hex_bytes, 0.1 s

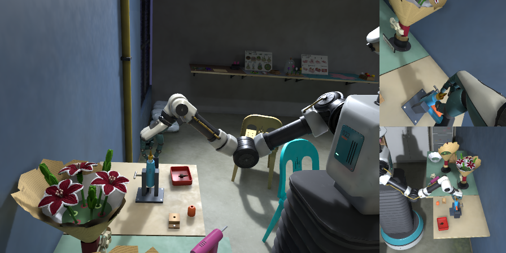R -114 503 871, 0 100 1, -94 1 -34, 12, tips 15 28 124, 15 66 125, 6 43 73, -10 41 64, -22 40 57. Base. Camera 697, 3 39 92, 100 -7 0

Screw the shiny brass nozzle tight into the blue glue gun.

7FC8047FF7F47FA590E038008008008008008008008008008038028108047FA813800800800
